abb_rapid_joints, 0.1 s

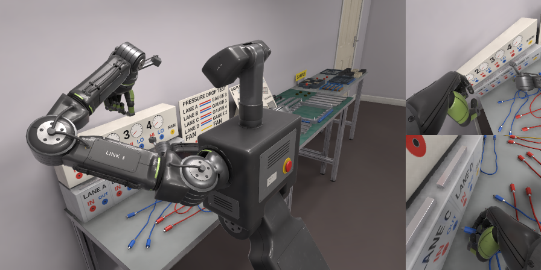R joints 50 9 -63 88 22 -106 161, 535 -21 35, 47 38 -80, 1 -90 -43, 2, tips 16 34 106, 18 57 108, 6 45 62, -10 43 56, -22 42 51. L joints 125 45 -75 114 94 -103 69, 395 158 437, 0 0 -100, -100 0 0, 4, tips 17 -33 106, 18 -61 108, 6 -44 74, -10 -40 66, -22 -39 60. Torso joints 427. Base. Camera -363 602 738, 63 -66 -42, -74 -67 -6
T_ROB_R: MoveAbsJ [50.4,9.0,-62.6,88.3,21.6,-105.6,161.4], vmax, fine, tool0;
T_ROB_R: g_MoveTo 1.9;
T_ROB_R: Set_thumb [16.5,34.1,106.1];
T_ROB_R: Set_index [18.4,56.6,108.3];
T_ROB_R: Set_middle [6.5,45.5,62.3];
T_ROB_R: Set_ring [-10.3,42.7,55.7];
T_ROB_R: Set_little [-22.0,41.9,51.0];
T_ROB_L: MoveAbsJ [125.0,45.2,-75.0,113.6,94.3,-103.0,68.8], vmax, fine, tool0;
T_ROB_L: g_MoveTo 4.2;
T_ROB_L: Set_thumb [17.2,-33.1,106.2];
T_ROB_L: Set_index [18.3,-61.0,107.8];
T_ROB_L: Set_middle [6.1,-43.7,74.3];
T_ROB_L: Set_ring [-10.1,-40.1,65.8];
T_ROB_L: Set_little [-21.6,-39.2,59.6];
Set_torso [427.1];
Set_base [0.0,0.0,0.0];

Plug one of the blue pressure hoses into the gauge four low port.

T_ROB_R: MoveAbsJ [49.6,9.4,-63.1,94.2,21.5,-109.6,161.7], vmax, fine, tool0;
T_ROB_R: g_MoveTo 0.0;
T_ROB_R: Set_thumb [18.7,53.0,94.0];
T_ROB_R: Set_index [23.2,34.3,92.3];
T_ROB_R: Set_middle [6.5,45.5,62.2];
T_ROB_R: Set_ring [-10.4,43.0,55.3];
T_ROB_R: Set_little [-21.5,41.5,51.4];
T_ROB_L: g_MoveTo 4.4;
T_ROB_L: Set_thumb [17.3,-33.4,105.9];
T_ROB_L: Set_index [18.0,-60.7,108.0];
T_ROB_L: Set_middle [6.0,-43.7,74.3];
T_ROB_L: Set_ring [-10.1,-40.2,65.7];
T_ROB_L: Set_little [-21.4,-39.3,59.7];
Set_base [-0.2,0.0,0.0];
